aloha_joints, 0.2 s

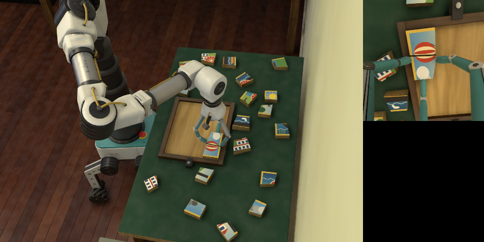R joints 51 75 -67 120 73 -81 -88, 453 -402 33, 0 -1 -100, -66 75 0, 56, tips 0 -35 199, 31 18 199, -29 16 200. Torso joints 378. Base. Camera 479 -1351 1354, -9 61 -78, 99 1 -10
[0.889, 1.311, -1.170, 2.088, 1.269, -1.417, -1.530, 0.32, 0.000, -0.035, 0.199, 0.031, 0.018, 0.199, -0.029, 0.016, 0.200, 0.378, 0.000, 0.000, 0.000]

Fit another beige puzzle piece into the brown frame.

[0.884, 1.311, -1.172, 2.081, 1.265, -1.410, -1.536, 0.31, 0.000, -0.035, 0.199, 0.031, 0.017, 0.199, -0.029, 0.016, 0.200, 0.378, 0.000, 0.000, 0.000]
